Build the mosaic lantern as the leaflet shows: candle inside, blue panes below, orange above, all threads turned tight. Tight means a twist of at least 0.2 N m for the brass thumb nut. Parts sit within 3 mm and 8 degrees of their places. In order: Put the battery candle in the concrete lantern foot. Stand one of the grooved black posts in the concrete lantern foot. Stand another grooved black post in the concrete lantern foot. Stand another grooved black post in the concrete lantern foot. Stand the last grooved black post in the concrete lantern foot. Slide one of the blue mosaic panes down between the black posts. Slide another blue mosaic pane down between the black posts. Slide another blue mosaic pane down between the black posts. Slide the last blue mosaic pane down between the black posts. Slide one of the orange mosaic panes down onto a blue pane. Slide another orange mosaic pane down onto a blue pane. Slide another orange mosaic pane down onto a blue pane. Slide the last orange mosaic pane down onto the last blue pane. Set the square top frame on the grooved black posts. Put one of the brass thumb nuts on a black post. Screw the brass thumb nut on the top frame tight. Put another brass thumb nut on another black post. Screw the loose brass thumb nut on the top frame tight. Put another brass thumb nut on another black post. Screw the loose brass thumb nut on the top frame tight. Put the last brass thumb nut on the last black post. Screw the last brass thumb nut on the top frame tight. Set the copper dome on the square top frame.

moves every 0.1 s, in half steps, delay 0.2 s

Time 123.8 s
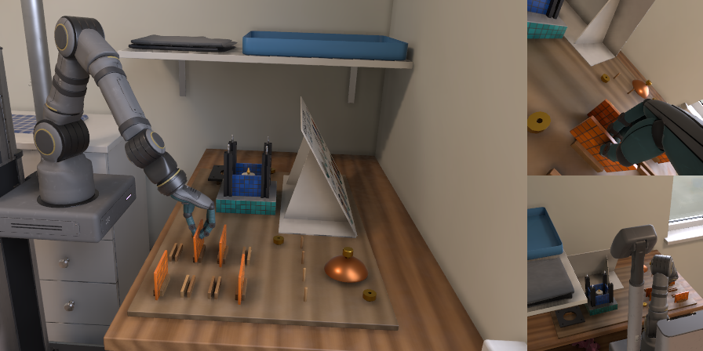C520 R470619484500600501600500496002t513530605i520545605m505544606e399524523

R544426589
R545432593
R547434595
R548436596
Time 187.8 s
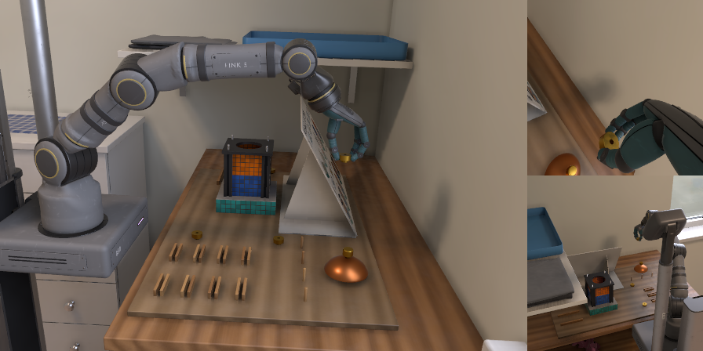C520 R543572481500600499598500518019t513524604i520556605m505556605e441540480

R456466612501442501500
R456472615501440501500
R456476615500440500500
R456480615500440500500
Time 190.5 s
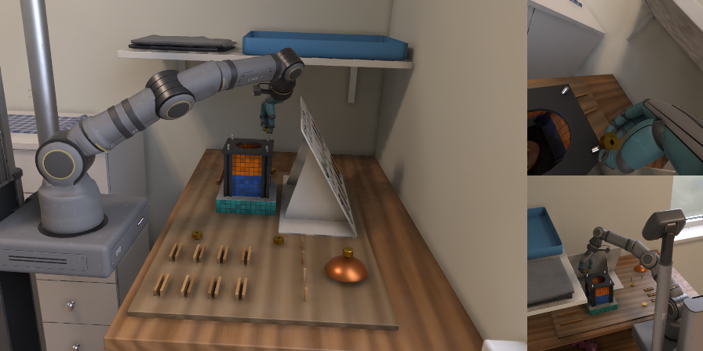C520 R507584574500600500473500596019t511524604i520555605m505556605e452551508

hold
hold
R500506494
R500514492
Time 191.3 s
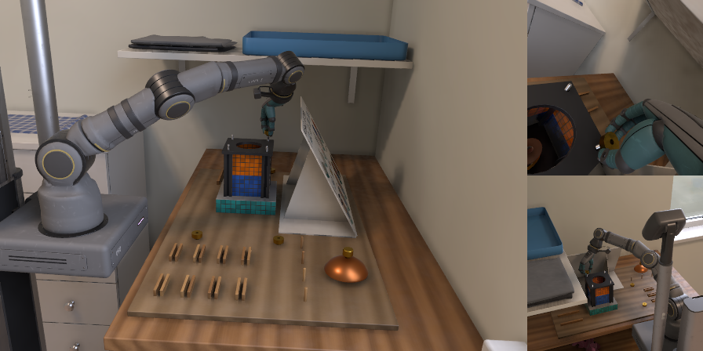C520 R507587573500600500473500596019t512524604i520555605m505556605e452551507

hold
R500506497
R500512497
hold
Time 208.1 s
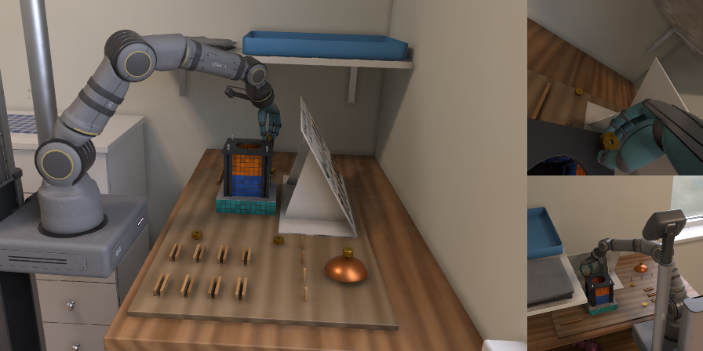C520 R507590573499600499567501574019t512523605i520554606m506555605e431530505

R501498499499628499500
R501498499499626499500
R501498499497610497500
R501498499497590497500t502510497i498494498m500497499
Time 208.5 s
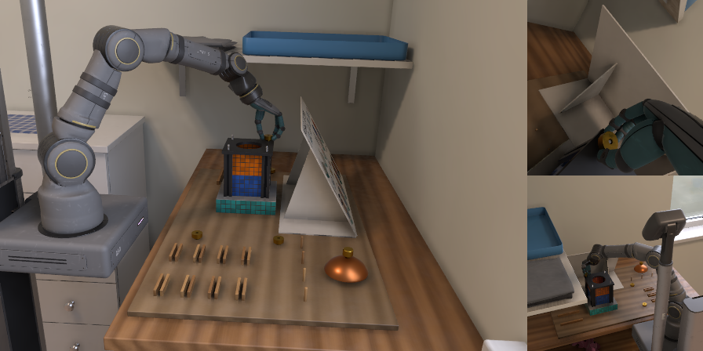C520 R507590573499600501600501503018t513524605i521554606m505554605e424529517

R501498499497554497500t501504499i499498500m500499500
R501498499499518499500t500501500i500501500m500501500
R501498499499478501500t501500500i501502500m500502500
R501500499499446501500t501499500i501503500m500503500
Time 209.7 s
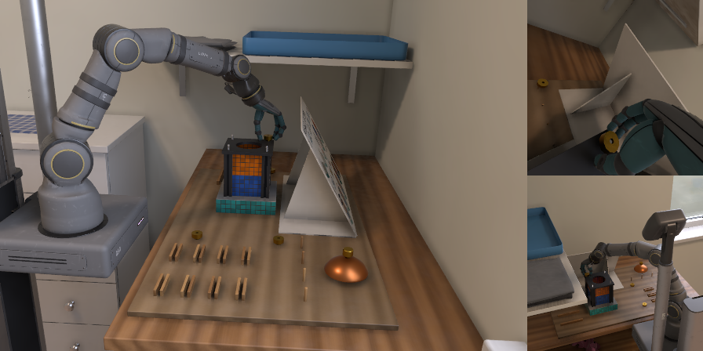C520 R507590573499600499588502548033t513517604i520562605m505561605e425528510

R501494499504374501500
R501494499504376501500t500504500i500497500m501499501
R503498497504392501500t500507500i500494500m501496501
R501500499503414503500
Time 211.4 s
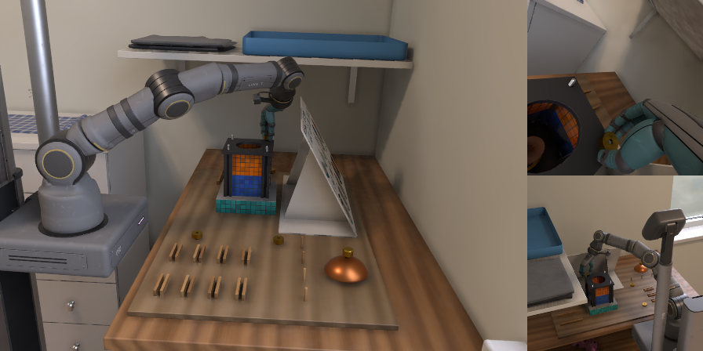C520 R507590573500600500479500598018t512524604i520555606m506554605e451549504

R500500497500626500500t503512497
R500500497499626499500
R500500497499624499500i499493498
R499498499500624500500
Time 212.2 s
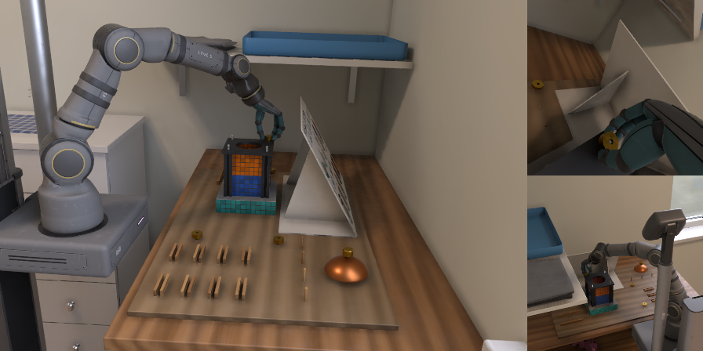C520 R507590573498600501597502524018t512524604i521555606m505554605e424527514

R501498499497590497500t502510498i499494499m500497499
R501498499499554499500t501504499i500498499m500499499
R501498499497518500500t501500500i500501500m500501500
R501498499497478500500t501500500i500502500m500502500
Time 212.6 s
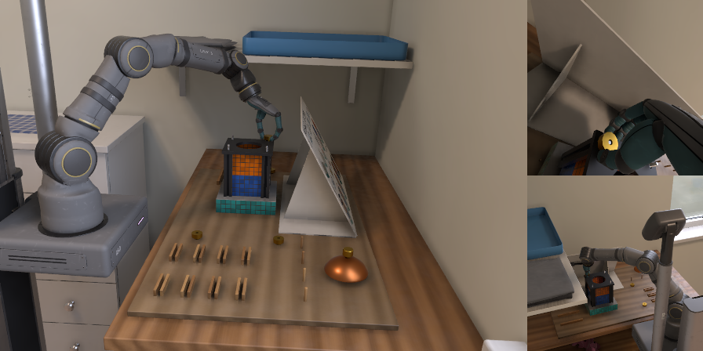C520 R507590573500600501589501454018t512523605i521554606m505553605e426535527

R501498499499446501500t501499500i500503500m500502500
R500500497500416500500t500499500i500503500m500503500
R500500497500392500500t500496499i500506500m500505500
R499500499500380500500t500495499m500505500
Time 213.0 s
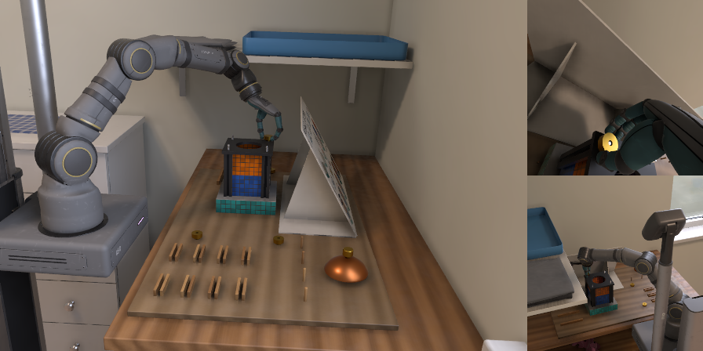C520 R507590573500600500591500459022t512521605i521556606m505555605e426534526

R499498499501376501500t500497500m500504500
R499498499501376501500
R503498497503374500500i499501500
R504498499503374500500i499500500
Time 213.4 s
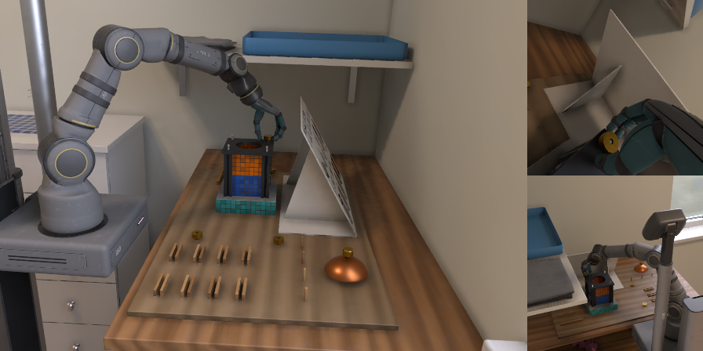C520 R507590573499600499595501530032t512517604i521561606m505560605e424527513

R503496500504374501500e593558443
R501494501504374501500
R501494499504376501500t500503500i500497500m500498500
R501498496504392501500t500506500i500494500m500496500
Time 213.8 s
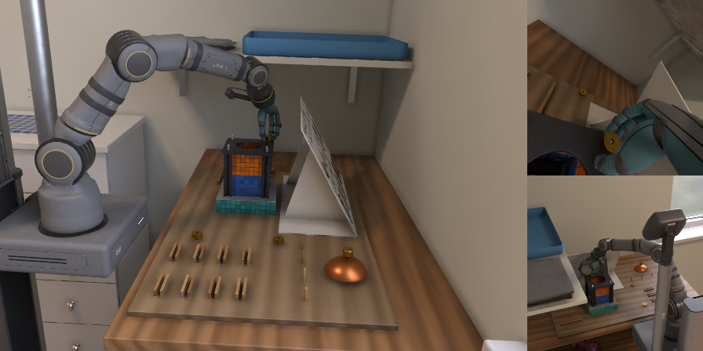C520 R507590573500600498545502589033t512517605i520562606m505561605e436532502

R501500496501414501500
R500502497501446501500t500505500i500494500m500496501
R499502499499474501500t500505500i500494500m500496501
Rt500502500i500499500m500495500
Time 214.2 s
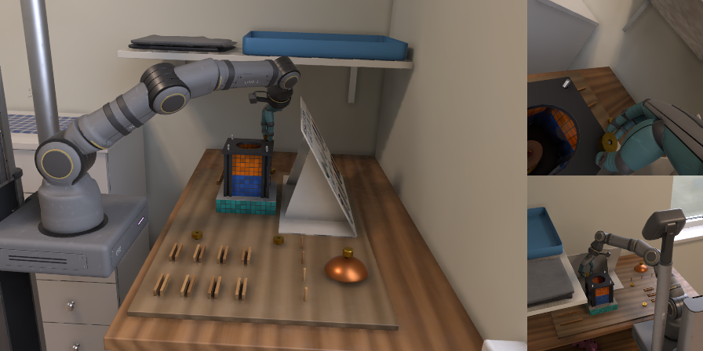C520 R507589573500600500476500597024t512521605i520557606m505558605e451549505

R500498497500498500500t500499499m500494499
Rt501503499i500496499m500498499
Rt501508498i499493498m500497498
Rt501511498i499492498m500497498
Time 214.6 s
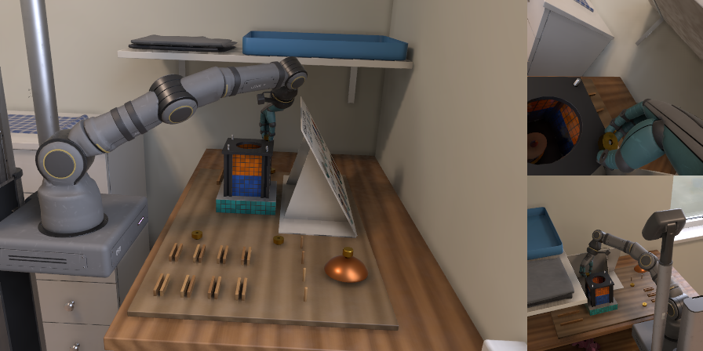C520 R507590573500600500465500594021t512522605i520556606m505554606e453554509

R499498496500504500500t501510498
R500498497500524500500
R500498497500552500500m500496499
R499498499500586500500
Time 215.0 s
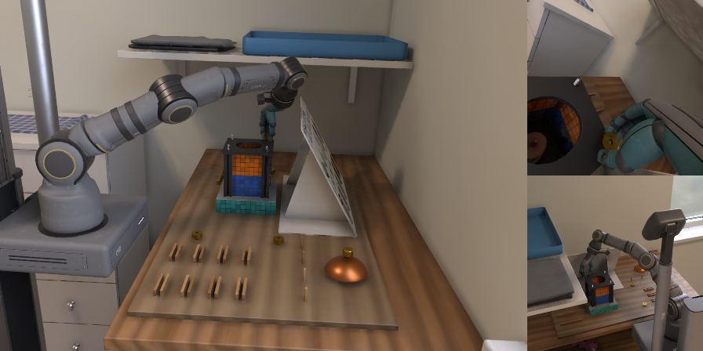C520 R507590573500600500466500594019t512524604i520555606m505554605e453554509

R499498499500608500500t502510498
R497498497500622500500t502511497i499492498
R499500496500626500500t503513497m500496498
R500500497500626500500
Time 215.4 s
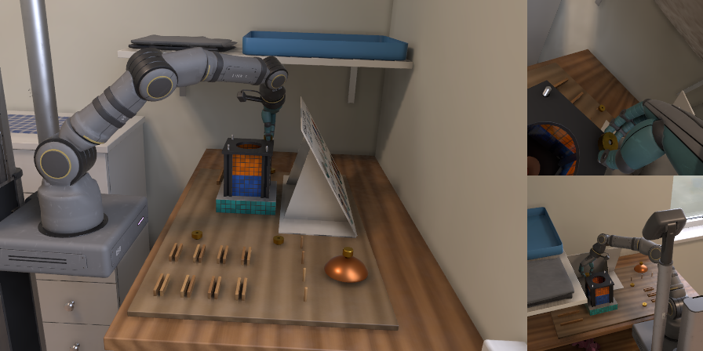C520 R507590573500600499521501598018t511523605i520554606m505554605e444540501

R499500499499624499500t504512497m500495498
R499498499499624499500
R500498500500626497500
R501498499500628497500
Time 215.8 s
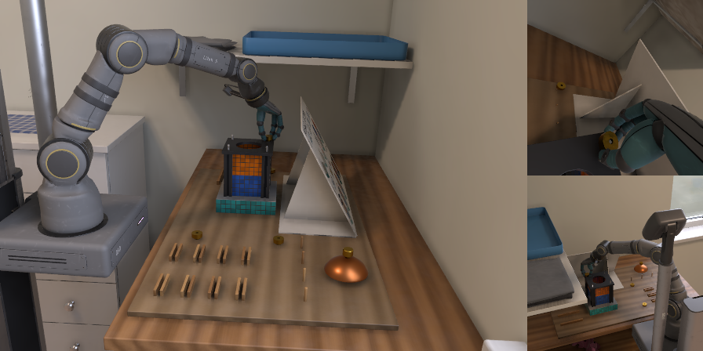C520 R507590573499600500585501552018t511524604i521554606m505554605e427528508

R501498499497626497500
R501498499497610497500
R500498500497590497500t502510497i498493498m500497499
R501498499499554499500t501504499i499498499m500499499
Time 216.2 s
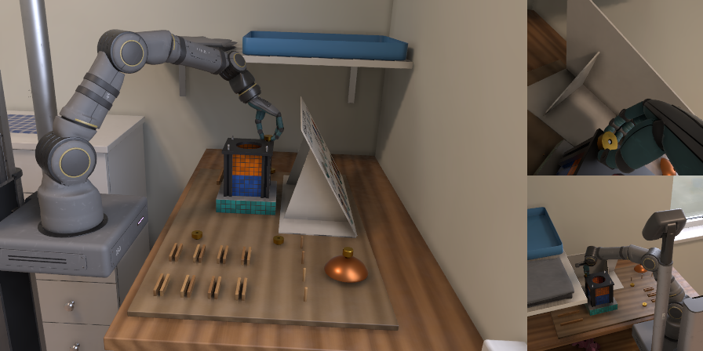C520 R507590573499600501597501475018t512524605i521554606m505553605e424530521

R501498499497518500500t500501500i500501500m500501500
R501498499499478501500t501500500i501502500m500502500
R500498500499446501500t501499500i500503500m500503500
R500500497500416500500t501499500i500503500m500503500
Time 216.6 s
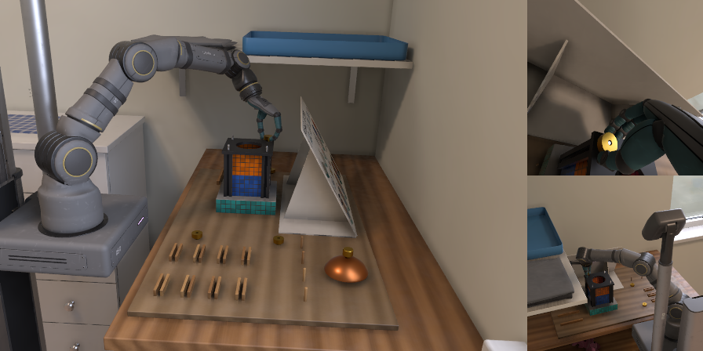C520 R507590573500600500585500448020t511522605i521554606m505554605e427537529

R499500499500392500500t500496500i500506500m500505500
R499500499501380501500t500495500i500506500m500505501
R499498499501376501500t501496500i499504500
R501498499501376501500t501499500
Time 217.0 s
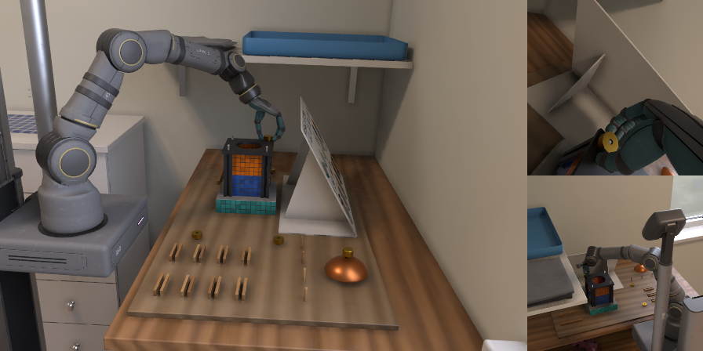C520 R507590573499600500600501501027t512519605i521559606m505558605e424530520

R503498497501376499500m500501500
R504498499503374500500
R503496500504374501500e593558443
R503494500504374501500m500501500
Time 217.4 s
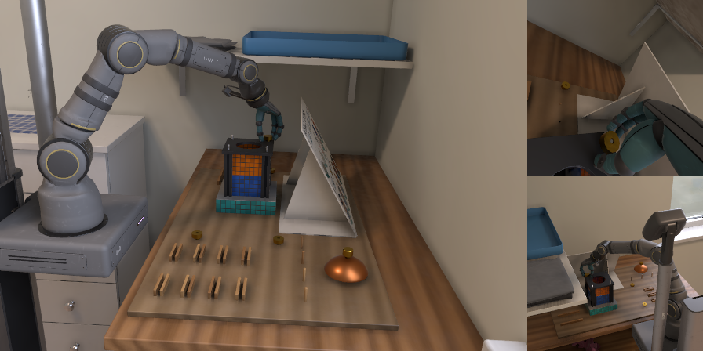C520 R507590573500600498570502572032t513517605i520562606m505561605e428528508

R501494499504376501500t500504500i500496500m500497500
R500498497504392501500t500506500i500494500m500495500
R500502497503414503500t500506500i500494500m500495500
R500502497501446501500t500506500i500493500m500495500
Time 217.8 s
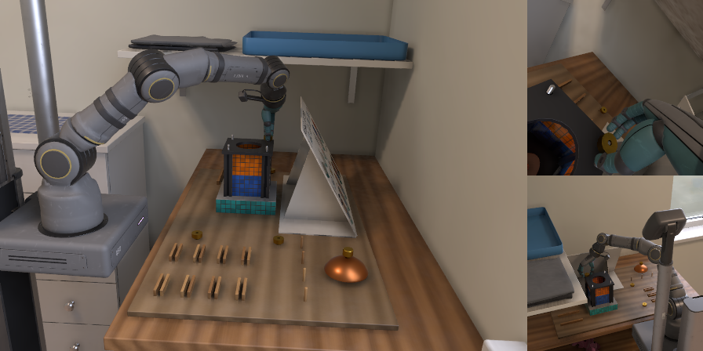C520 R507589573501600499497501600029t513519605i520560606m505560605e445541501

R500500497499472501500t500501500i500493500m500495500
Ri500498500m500495500
Rt500504499i500496499m500499500
Rt500509498i499495498m500498499
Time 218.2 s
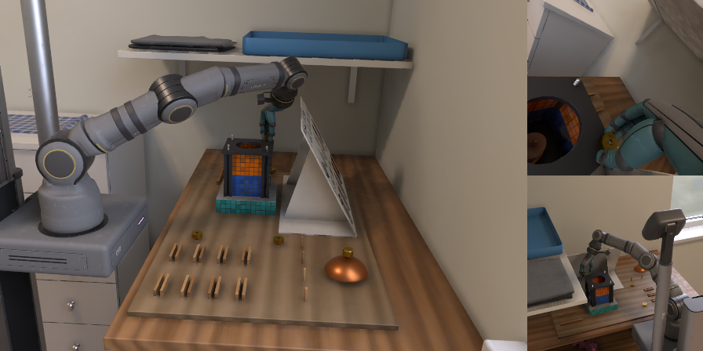C520 R507590573500600500465500594020t513522605i520555607m505555606e453554509

Rt501513497i499493498m500496498
Rt501513496i499492497m500495497
R500498497501502499500
R500498497501520499500
R499498499500542500500t501512497
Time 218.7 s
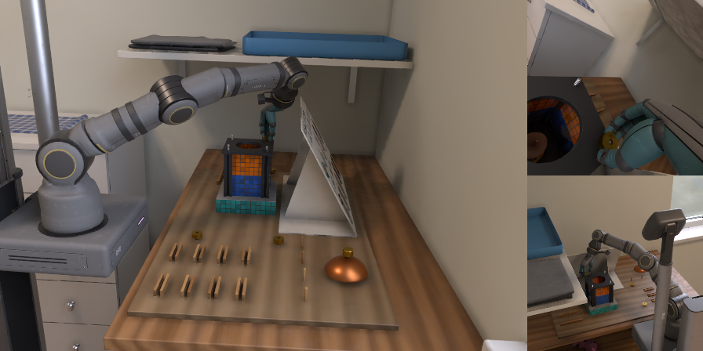C520 R507590573500600500464500593018t513524605i521555606m506554605e453554510

R497498497500568500500
R499498499500588500500
R499498496500598500500
R500498497500600500500t504512497
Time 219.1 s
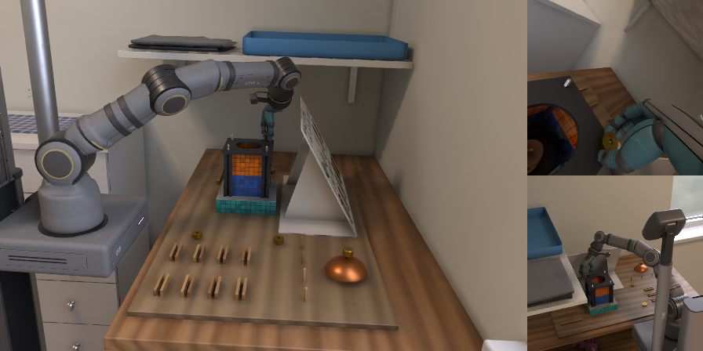C520 R507590573500600500487500599018t512524604i521554605m506554605e449546503

R500498497500600500500
R499498499500600500500
R499498499501588499500
R499498499501572499500t503510498i498493499m499496499
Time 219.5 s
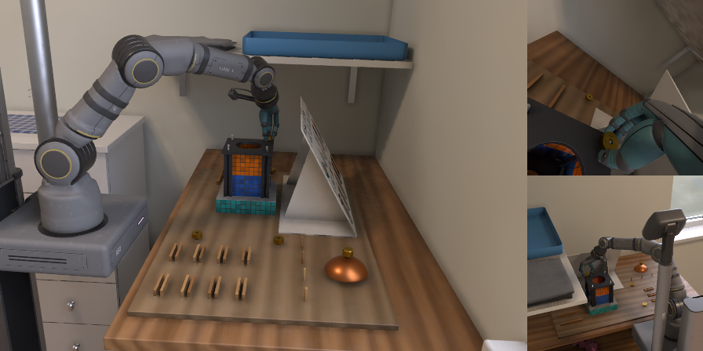C520 R507590573499600499549501587018t512524604i521554605m506554605e435532502

R501498499501542499500t501504500i499498500m500498500
R500498500499512499500t500499500i500500499m500501500
R501498499499480499500t500499500i500501500
R500500500499454501500t500498500i500502500m500502500
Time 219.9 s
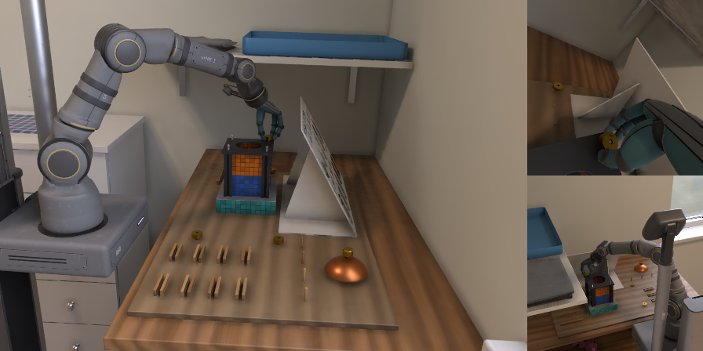C520 R507590573500600501583500555019t512524605i521555606m505554605e426527508

R500500497499426501500t500498500i500502500m500503500
R500500497501406501500t500495500i500505500m500506500
R500498497503396500500i500505500m500507500
R501496499503394500500t501497500i499504500m500504500
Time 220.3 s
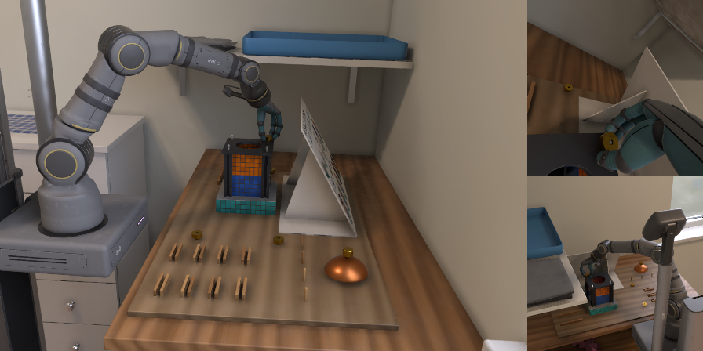C520 R507590573500600499567501574023t512521605i521557606m506557605e430529505

R501496499503392500500m500501500
R501498499500394500500t501505499i499496499m500498500
R501502499500408500500t500508499i500494499m500495500
R500502497500428500500t500506500i500494500
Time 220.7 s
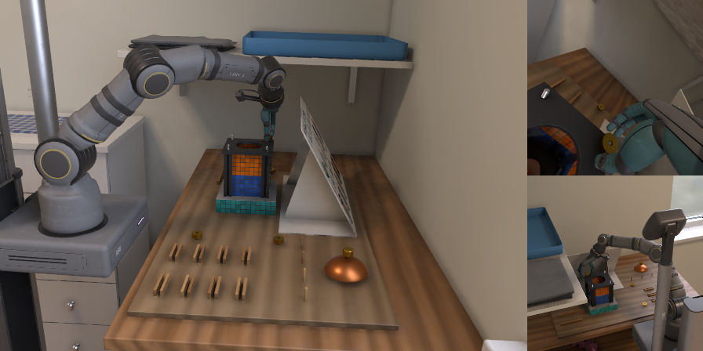C520 R507589573500600500506500600032t512517605i520562606m506563605e445540501

R500500497500456500500t500501500i500496500m500495500
R499500499500478500500t500498500i500496500m500495500
Ri500501500m500495500
Rm500495500
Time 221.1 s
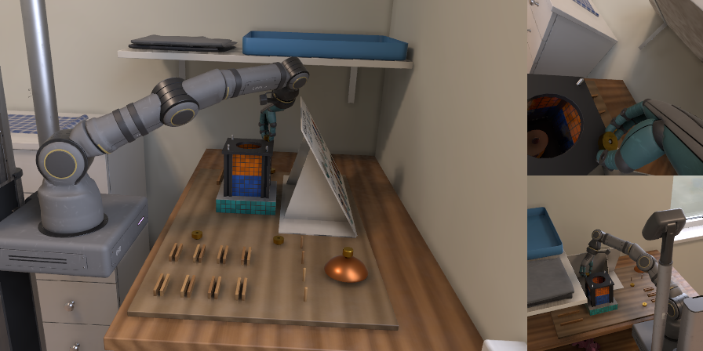C520 R507590573500600500458500591022t513522605i520556605m506558605e454557512

Rt500503500i500499500m500499500
Rt501507499i499496500m500498499
Rt501509498i499494499m500497498
R500498497500502500500i499496499
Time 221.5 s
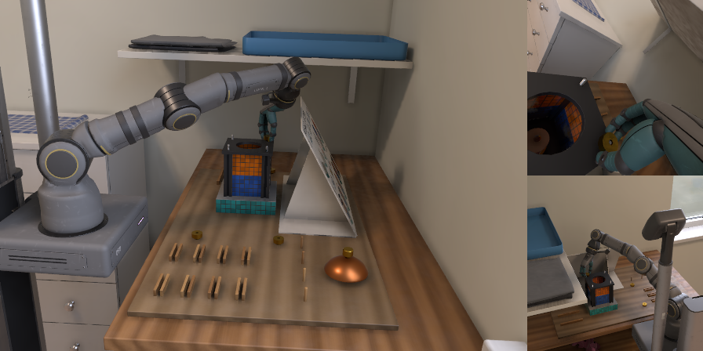C520 R507590573500600500455500589022t513521605i520556605m506554606e454559515

R500496497500520500500t500508498i500495498m499495498
R500496497500542500500i500495499
R500496497500572500500
R500498497500596500500t501509498i499495499
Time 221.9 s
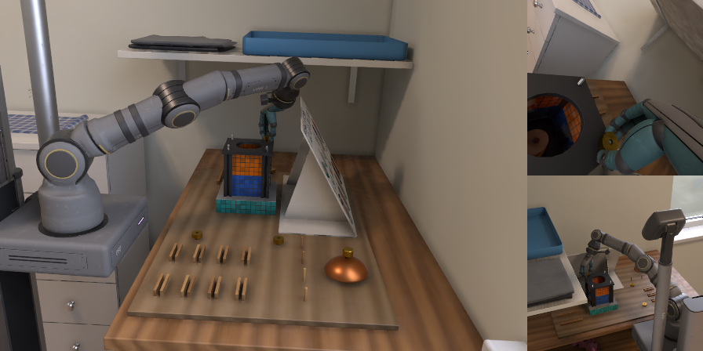C520 R507590573500600500462500592019t512522604i520554605m505554605e454557513

R499498496500612500500m500496499
R499498496500618500500t501508498i499496499
R500500497500618500500t502509498
R500500497499618499500t502510498i499495498m500495498
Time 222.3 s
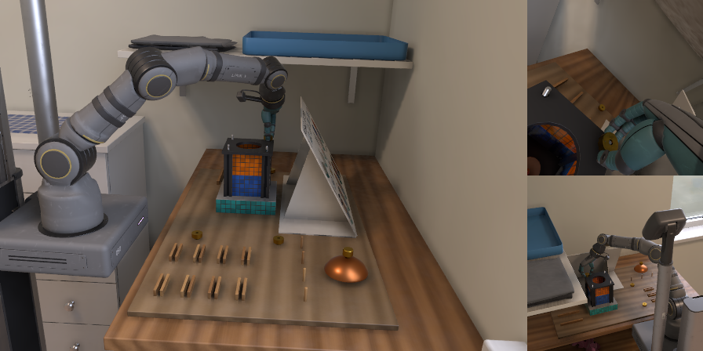C520 R507590573499600499522501598019t512522604i521554605m505554605e444539501

R500498497500616497500t502511497i499494498m500494498
R499498499500616497500
R499498499500618497500
R501498499499618499500
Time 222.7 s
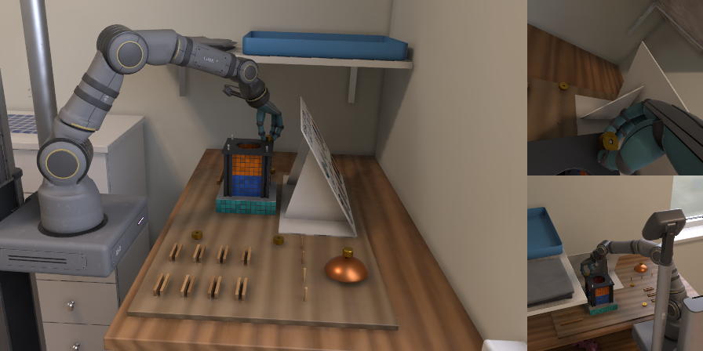C520 R507590573499600500583501556019t512523604i521554605m505554605e428528507

R501496499499606499500t503510498
R503498497499590499500
R500498497499560499500
R500498497499530499500
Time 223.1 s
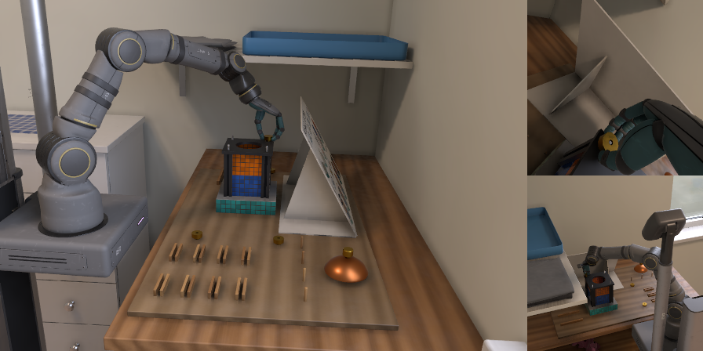C520 R507590573499600501599501488018t511523604i521554605m505554605e423529519

Rt505510498i498495499m500497499
Rt505509498m500498500
Rt505510497m500498499
Rt504510498
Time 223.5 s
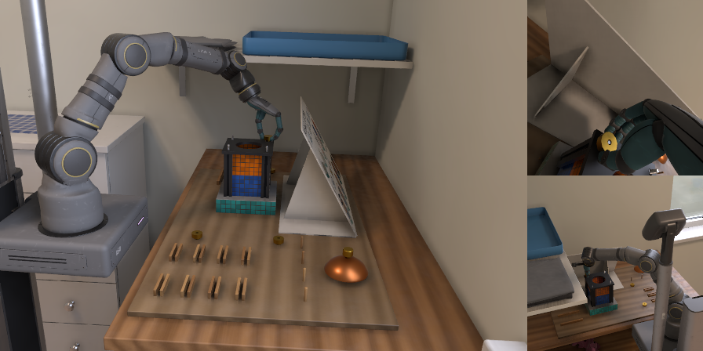C520 R507590573500600500595500469018t511523604i520554605m505553605e424532524

R500498500500498500500t502504499i500497499m500499499
R500498500500494500500t500499500i501500500m500500501
R500498500500476500500t500499500i500501500m500501500
R501500499500452500500t500498500i500502500m500502500
R501500499501422501500t500498500i499502500
R500500497501398501500t500496500i500504500m500504500
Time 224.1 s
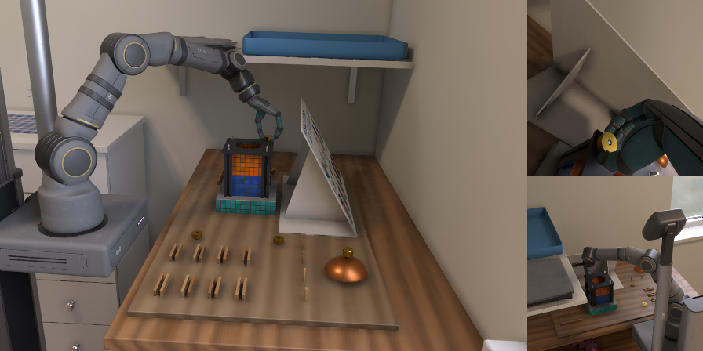C520 R507590573500600500597500474020t511522604i521555606m505554606e424532523

R500498497501384501500t501495500i500505500m500507500
R500498497500378500500t502497500m500507500
R503498497500378500500m500504500
R503498497503378500500t501503500i500498500m500499500e575536433
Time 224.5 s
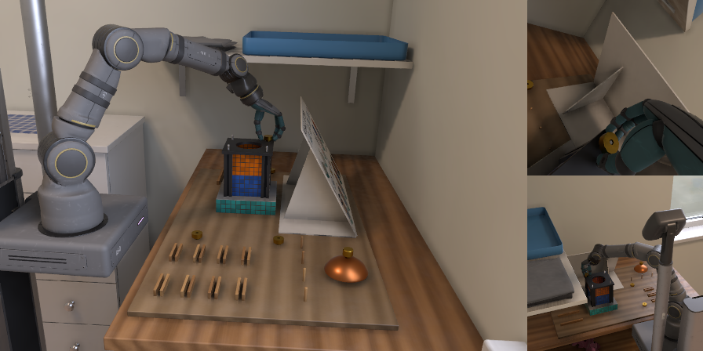C520 R507590573499600500595501533028t511518604i520559606m505558605e424527513

R503496497504390501500t501506500i500494500m500495500
R501494496504410501500m500495500
R500496497504440501500t500505500i500494500m500495500
R499500499501468501500t500504500i500494500m500495500
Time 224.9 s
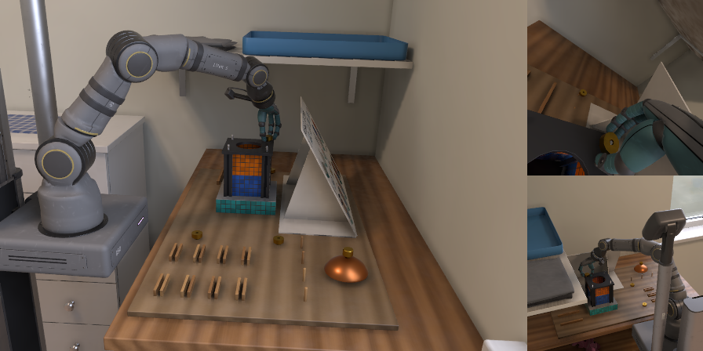C520 R507590573500600499546501589028t513519604i520559606m505560605e435532502

Rt500501500i499498499m500495500
Rt500499500i499499499m500497500
R500500497t500504499i499495499m500499499
Rt501509498i499492499m500497498
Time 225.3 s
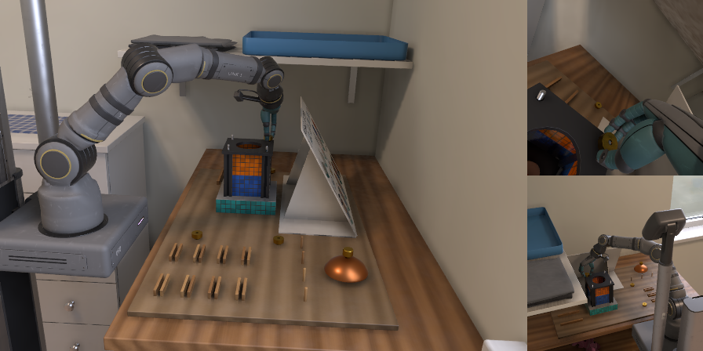C520 R507590573500600500520500598020t513522605i521555606m505555606e442537500

Rt501512497i499491498m500496498
Rt501510498i499492498
R500498497500512500500t501515496i498490497m500494498
R500498497500528500500t502519494i498488496m500492497
R500498497500548500500
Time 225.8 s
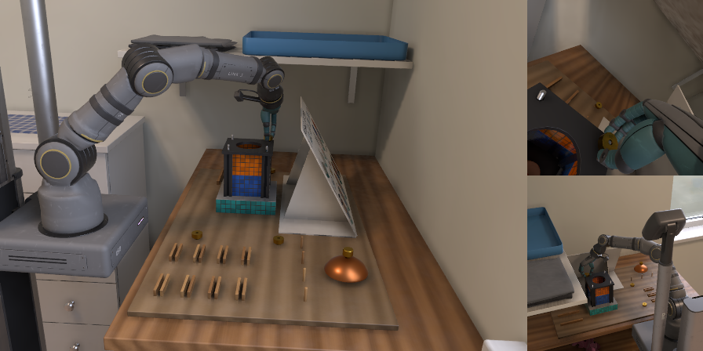C520 R507590573500600500520500598019t513523604i521555606m505554605e442538501

R500500497500562500500t503520493i498486495m500491496
R500498497500572500500t504516495i498489497m500493497
R500498497499574499500t505517495m500492497
R500498497500568497500t507519494i497489497m499491497
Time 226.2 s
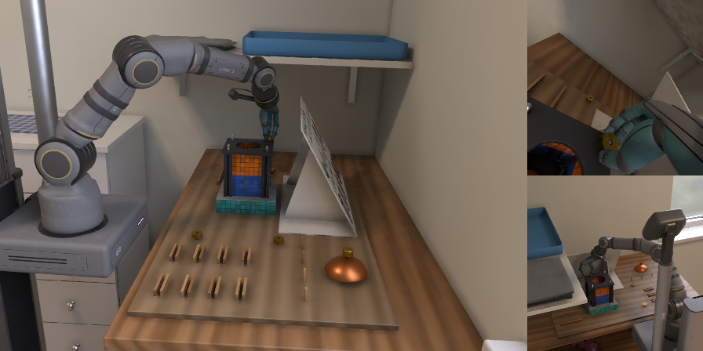C520 R507590573499600500545500589017t510524604i521553606m505554605e436533502

R500498497501558499500t508521493i497487496m499489496
R500498497501538499500
R501498496500520500500t510521492
hold
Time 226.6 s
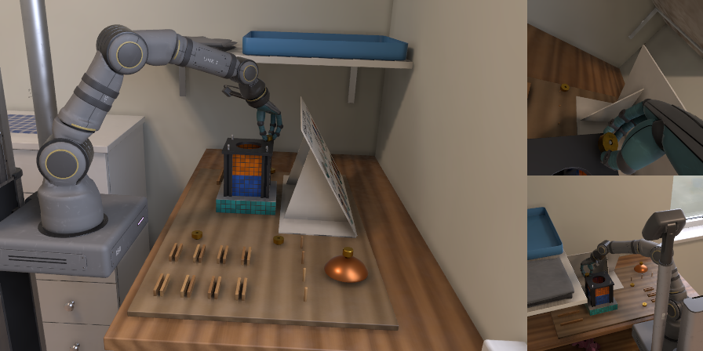C520 R507590573500600500578500562016t508525604i521553606m505554605e427528507

hold
R501498499t511521492i496487495
hold
Rt512521492
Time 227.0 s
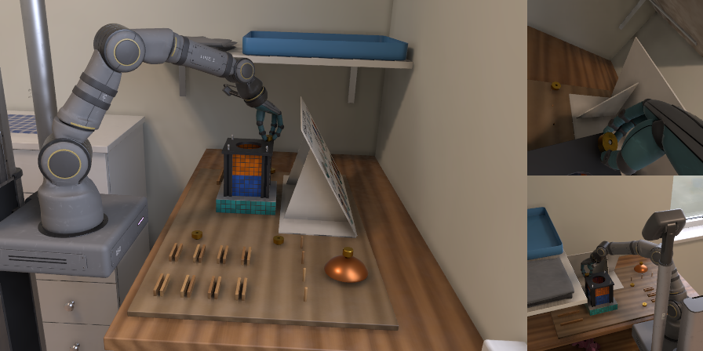C520 R507590573500600500583500556016t508525604i522553606m506554605e426527509

R500498497500510500500
R500498497500524500500
R500500497500540500500
R500498497500552500500t512522492
